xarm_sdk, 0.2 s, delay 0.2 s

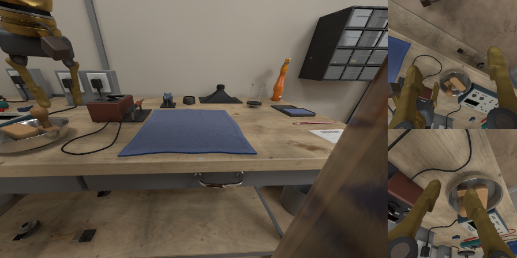R 570 -81 119, 22 3 -97, 9 99 5, 37. L 429 41 238, 0 0 -100, 0 100 0, 100. Camera 150 -68 193, 60 -66 -45, -74 -67 1
right.set_servo_cartesian([569.8, -81.4, 118.9, 176.9, 12.6, 174.2])
right.set_gripper_position(312)
left.set_servo_cartesian([428.6, 41.5, 237.5, 179.8, -0.1, 180.0])
left.set_gripper_position(850)

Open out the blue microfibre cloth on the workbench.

right.set_servo_cartesian([501.4, -116.5, 100.0, 177.4, 6.0, 155.5])
right.set_gripper_position(278)
left.set_servo_cartesian([428.6, 41.4, 237.4, 179.8, 0.0, 180.0])
